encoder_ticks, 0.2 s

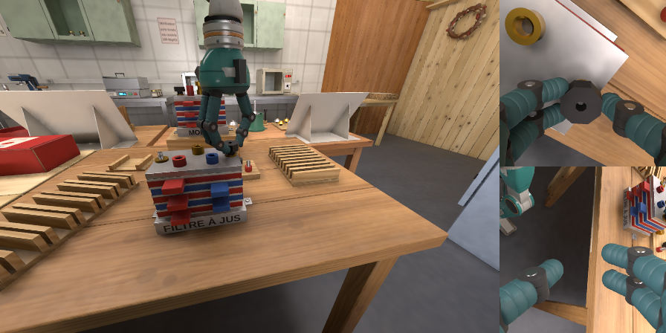R joints 33 51 21 125 -61 110 -173, 297 -223 280, -10 73 -68, 55 61 57, 30, tips 0 -24 145, 12 23 147, -12 23 146. L joints 112 70 -104 110 -77 68 39, 446 220 150, 1 -1 -100, 95 -32 1, 23, tips 0 21 145, 12 -19 146, -12 -20 147. Torso joints 472. Base. Head 28 27. Camera 190 43 253, 79 42 -45, 47 -88 0
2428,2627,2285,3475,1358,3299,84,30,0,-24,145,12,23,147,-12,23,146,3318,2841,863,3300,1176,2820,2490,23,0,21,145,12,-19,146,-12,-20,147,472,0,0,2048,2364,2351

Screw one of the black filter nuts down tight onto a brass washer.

2426,2626,2284,3476,1358,3299,83,30,0,-24,145,12,23,147,-12,23,146,3306,2843,878,3301,1173,2831,2191,8,0,-5,133,12,0,139,-12,2,138,472,0,0,2048,2363,2350
